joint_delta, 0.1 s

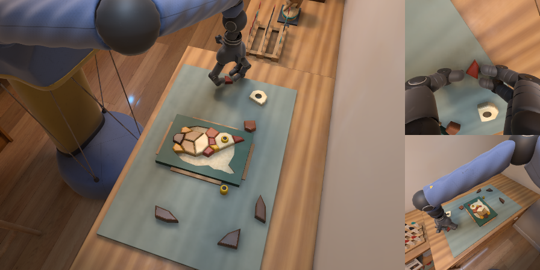R joints 107 0 -110 96 -69 15 126, 674 206 29, 0 0 -100, 51 86 -1, 29, tips 0 -27 158, 15 25 160, -15 24 160. Torso joints 610. Base. Camera 980 -578 893, -26 49 -83, 88 47 0

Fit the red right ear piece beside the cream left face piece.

R497500499501501496500498t500502500i500499500m500499500 B500500500
